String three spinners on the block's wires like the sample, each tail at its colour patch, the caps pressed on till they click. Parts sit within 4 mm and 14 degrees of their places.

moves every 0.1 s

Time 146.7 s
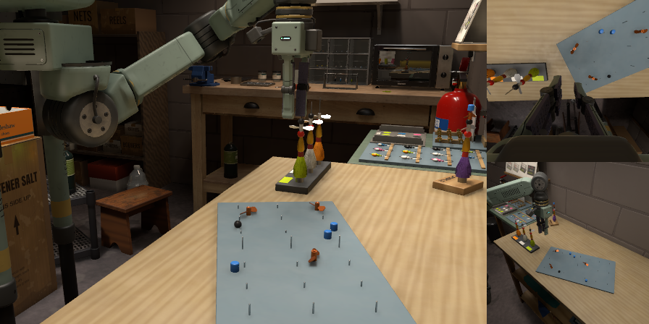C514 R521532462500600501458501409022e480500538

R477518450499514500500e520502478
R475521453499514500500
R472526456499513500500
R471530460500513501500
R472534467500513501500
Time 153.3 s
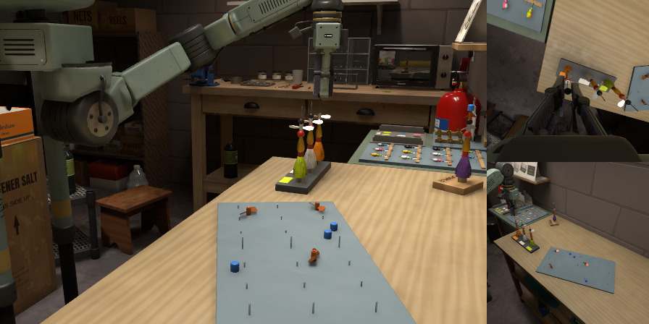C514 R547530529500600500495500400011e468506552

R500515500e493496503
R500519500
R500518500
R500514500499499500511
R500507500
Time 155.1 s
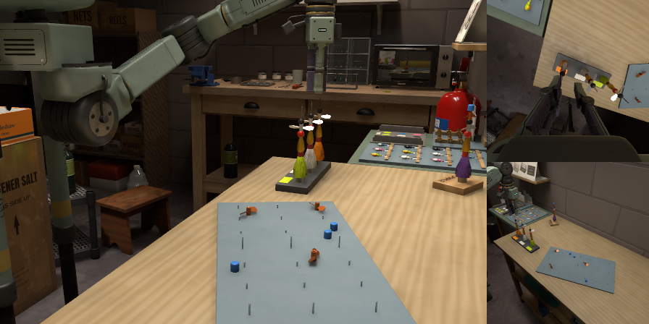C514 R541526525500600500501500400023e463501553

R461501466500486500500
R461504462500484501500e478490506
R461507460499484501500
R465509458499484501500
R468511456499484501500
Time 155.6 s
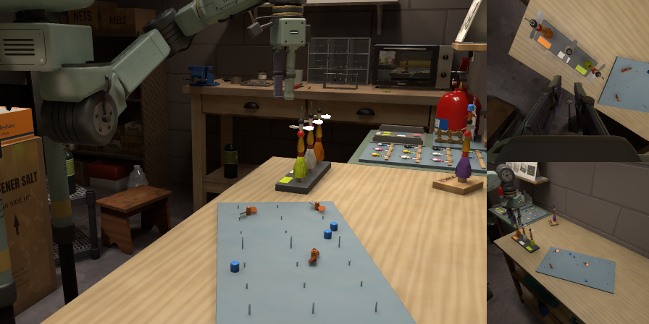C514 R524528508501600501524500403023e453497556

R471513454499483501500e500494497
R474514454499484501500e508500496
R478516452499484501500e518505494
R481518450499484500500e524505491
R484520450499484500500e529505488
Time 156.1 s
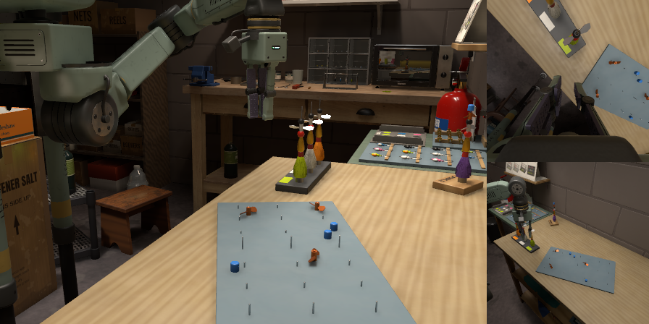C514 R509536482501600501554500416023e458496552

R487521452499484501500e533507484
R490524453499484501500e538513481
R493528452499484500500e538511477
R496531456499485500500e537514477
R497534461499485500500e534515477
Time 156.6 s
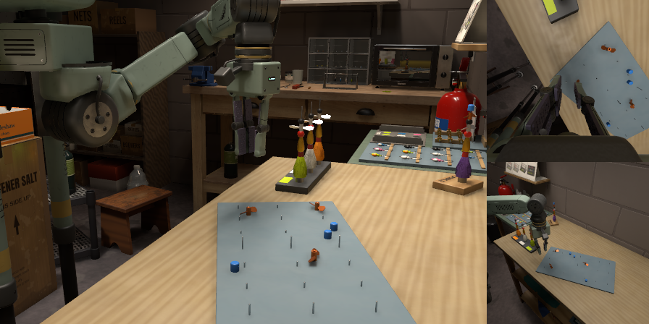C514 R505549457500600501575500434023e477501542

R498535471499488500500e530523483
R499533481500491500500e522522489
R500524491499495500500e512517495
R500516496
R500508499
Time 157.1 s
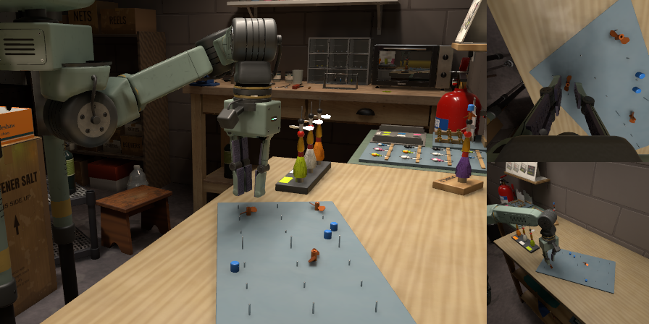C514 R504563448500600500584500445023e487509536

hold
hold
hold
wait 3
R500507501
R500513501500501500500
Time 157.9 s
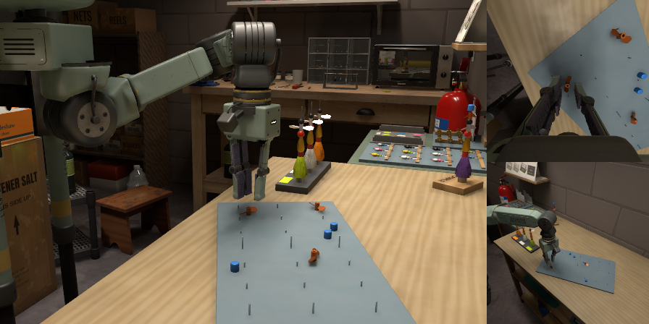C514 R504565448500600500584500445023e487510537

R500514501
R500510500500501500478
R500507500
hold
hold
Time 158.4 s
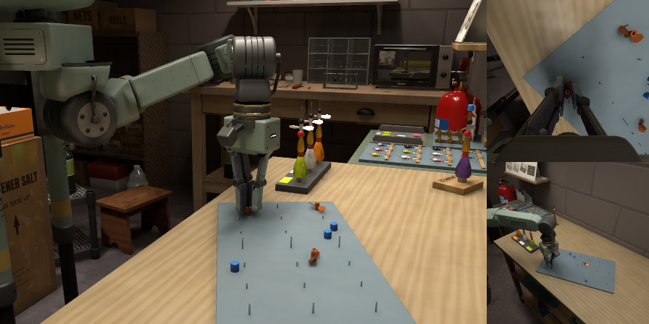C514 R504570448500600500583500444008e487512537

R500500500
hold
hold
R500493500
R501485501500501500500
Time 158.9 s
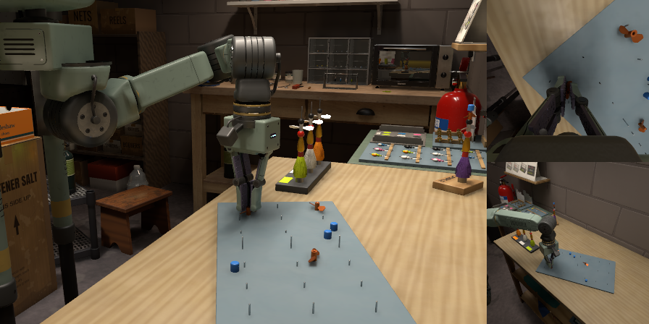C514 R504569448500600500583500444007e487512537

R503475504500505500500
R506468509500509500500
R509465515500514500500
R512464520501517500500
R515465523501519500500
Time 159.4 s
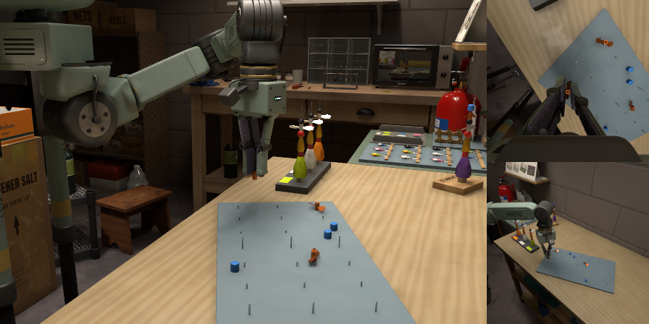C514 R507555453500600499573499432007e484509540

R517467526501519500500
R518470528500519500500e485488509
R519470530500519500500e484487509
R520471531501519500500e488491507
R520475530501518500500e487488505
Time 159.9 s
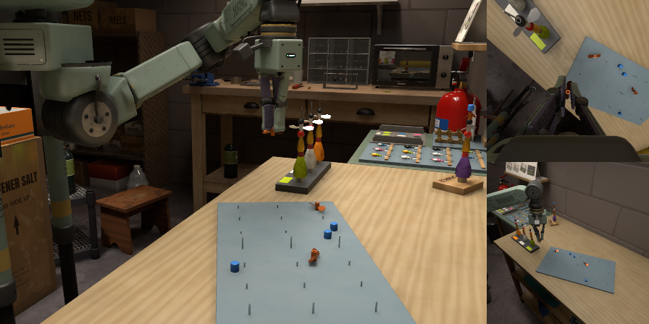C514 R517536469500600499543500410007e478506544

R522476532501518500500e488489505
R521477533500519499500e488489504
R521481533500519499500e489490504
R521484532501519499500e492493503
R518490528500518500500e494496502
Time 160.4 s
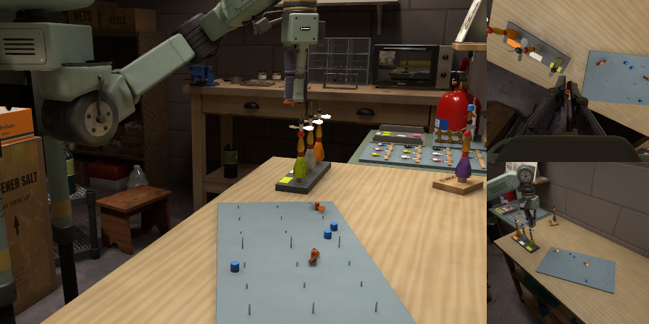C514 R527526484500600500515500401007e472501546

R514496522500516500500e493495502
R510502514501511499500e495497502
R505505506e498500502
R502505502
hold
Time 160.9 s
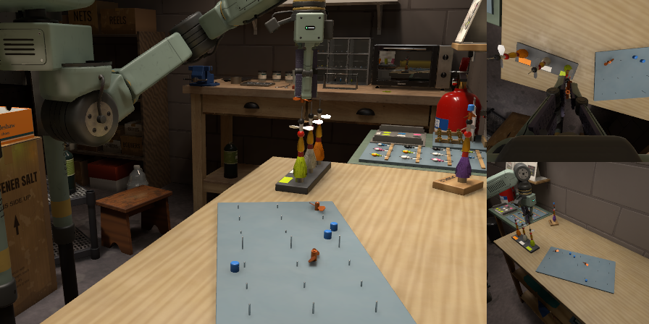C514 R532526492500600500495500400007e470500547

hold
hold
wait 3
R499503500
R499506500
R499508501
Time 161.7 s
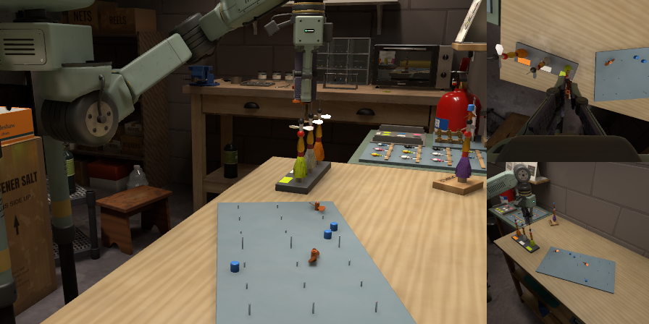C514 R532527492500600500496500400007e470501548

R500508500
R500511500
R500514500
R500514500
R500510500499500501515
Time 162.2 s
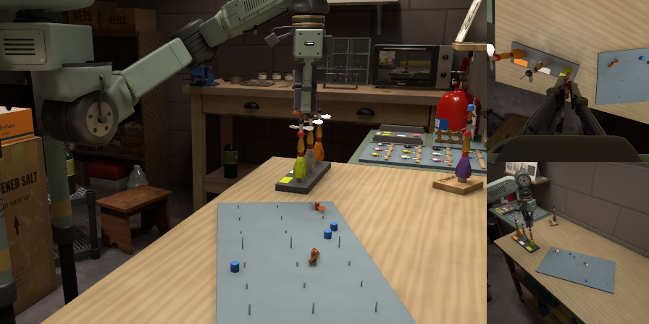C514 R532533492500600500496500400008e470504549

R500505500
R500502500500500500500
hold
hold
hold
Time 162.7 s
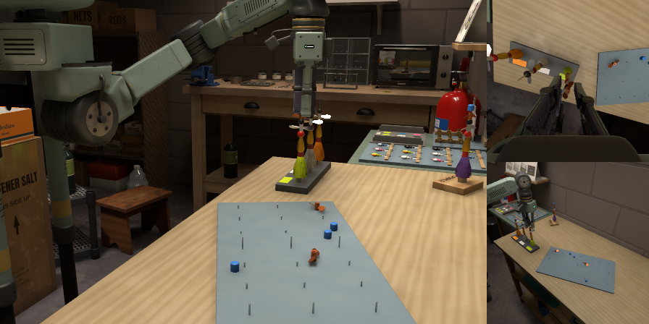C514 R532534492500600500496500400022e470505550

R500492500
R500485499500499500500
R499482495500496500500
R499484489500492500500
R498491477500487500500
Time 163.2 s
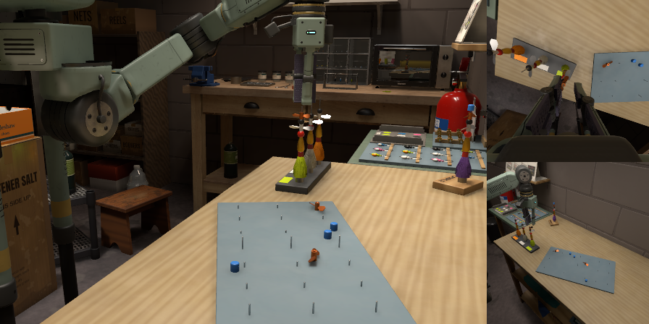C514 R532527489500600500504500400022e471501547

R498499465500483500500
R497505456500482500500
R497507452500481500500e513485477
R497509452500481500500e518493477
R497510452500481500500e523501476
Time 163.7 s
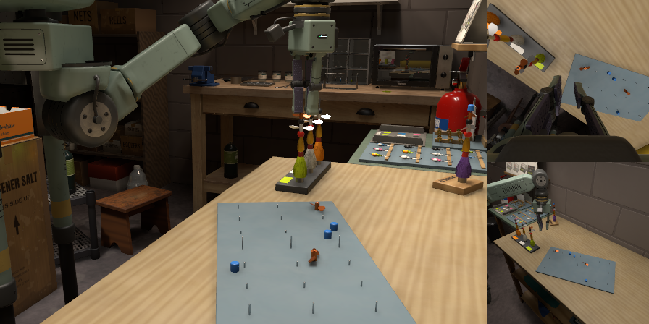C514 R530530466500600501536501407022e478494536

R497512453499481500500e523503476
R497513453499481500500e525508474
R496513452499481500500e523506472
R497514453500481500500e521503470
R497515453500481499500e522508469
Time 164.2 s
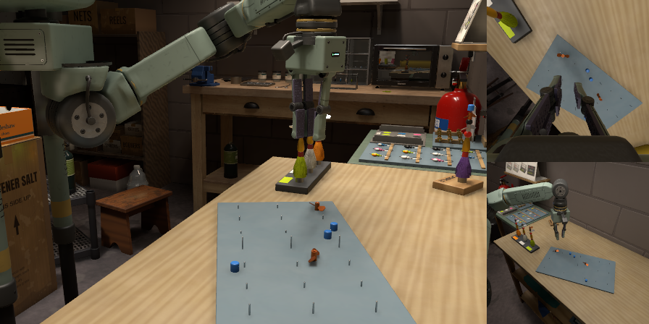C514 R529537442499600501565501424022e490496522

R497516454499481499500e521510469
R497519455499481500500
R497519456500481500500
R497521457500482499500e517513467
R497524457499481499500e517517468
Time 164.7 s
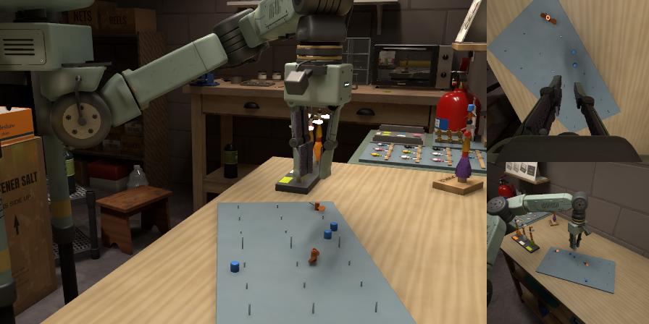C514 R527546420500600501585501447022e499500504

R498527461499481500500e513514470
R498528465500481500500
R498529474500482499500
R499527484499483499500
R500519493499489500500
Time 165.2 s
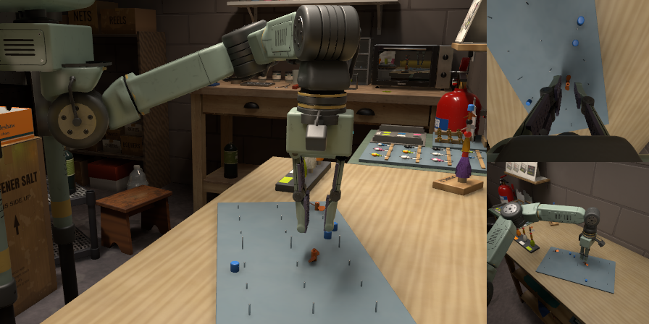C514 R526562404500600500598500480022e504506492

R500513497
R500506499
hold
R500500500
hold
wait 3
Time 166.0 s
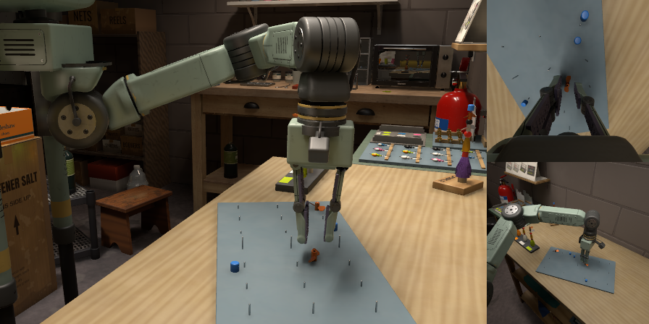C514 R526564404500600500598500482022e505507491

R499507501500499500500
R499513501500497500500
R499515501500496500500
R500511501500497500478
R500506501
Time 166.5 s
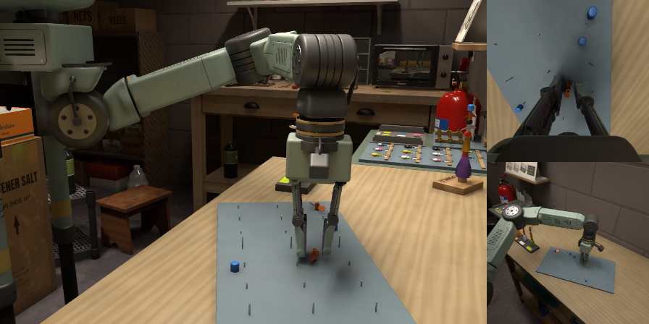C514 R526569404500600500599500486020e505509492

R500503500
hold
hold
hold
hold
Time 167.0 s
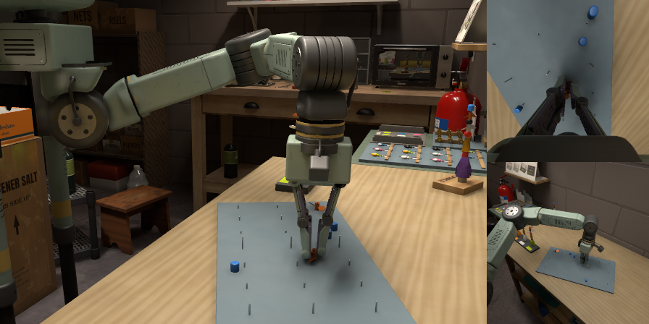C514 R526570404500600500599500486007e505510492

R501491501
R501482504
R502471514500505499500
R504467525500512500500
R506466535500516500500
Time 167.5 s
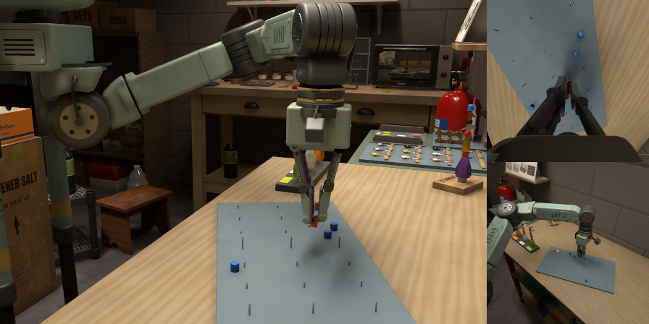C514 R527557411500600499597500475007e503505497

R508470540500518500500
R510472544501519500500
R511474546501519501500
R511477546501518501500
R512480546500518500500
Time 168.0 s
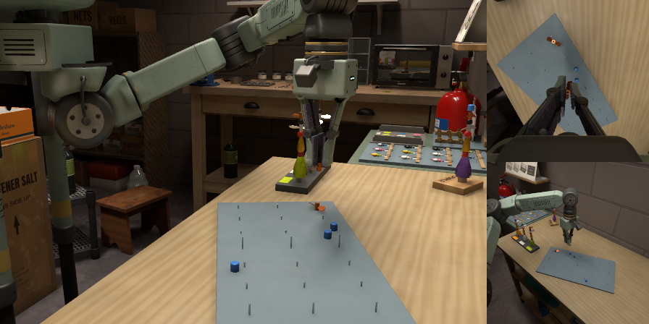C514 R532544434500600500584500445007e497503514

R513480548500519500500
R513481549501519500500
R513482549501519500500
R512483548501519500500
R511484549501519500500
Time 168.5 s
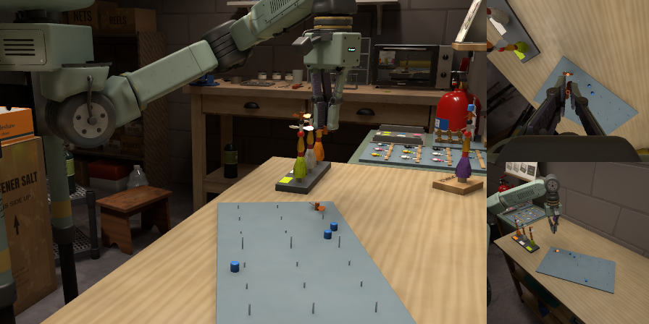C514 R539534460500600499560499420007e491505528

R510485550501519500500e480491522
R509486551501519500500e478490522
R507486552500519500500e481496521
R504487552500519500500e480496520
R503489551501518500500e476491519
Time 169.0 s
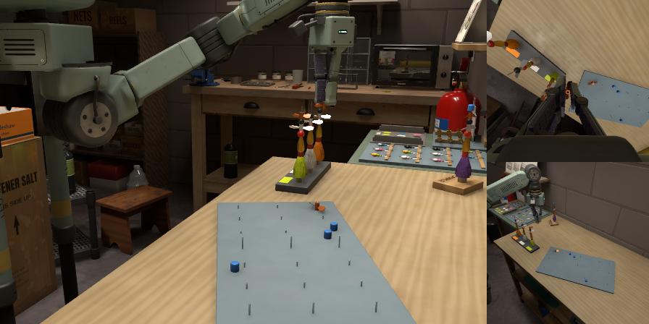C514 R542527486500600499530499405007e481503539

R499490551501519500500e478495518
R497492549500519500500e481502518
R495496545500519500500e478498517
R494499537501518500500e480496514
R495503523501512500500e487499510
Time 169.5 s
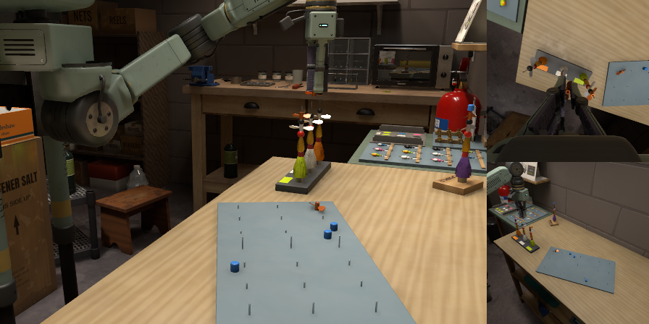C514 R540524509500600500498500400007e469501548

R498506513
R500505506
R500502501
hold
hold
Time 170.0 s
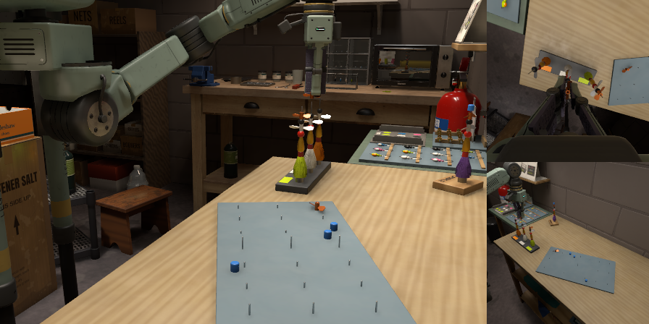C514 R540526511500600500496500400007e467502550

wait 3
R500503500
R500506500
R500508500
R500508500
R500511500
